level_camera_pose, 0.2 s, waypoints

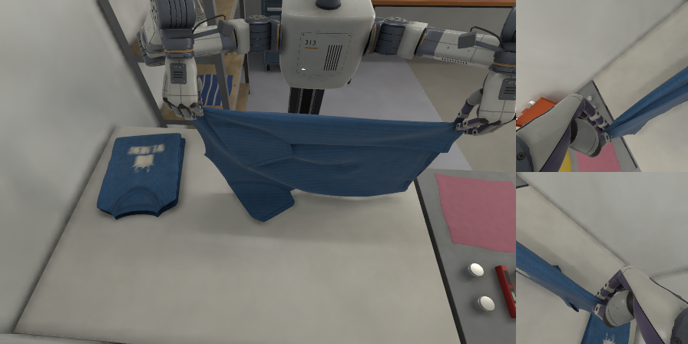R -159 453 469, 1 98 21, -7 21 -98, 0, tips 15 32 124, 21 47 125, 5 46 125, -12 47 122, -28 49 109. L 474 468 421, 2 98 21, 8 -21 98, 1, tips 15 -31 124, 21 -47 125, 3 -46 125, -12 -47 122, -28 -49 109. Base. Camera 1641, -2 84 54, 100 2 0
R460613367501598521493521402000t500500500i500500500m500500500r500500500l500500500 L618617355502598521508479598001t500500500i500500500m500500500r500500500l500500500 B500500500

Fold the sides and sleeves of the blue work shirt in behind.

Rt505539481i497479489m500489494 L619617355502598521508479598000t505462482i497521488m502511494l501500500
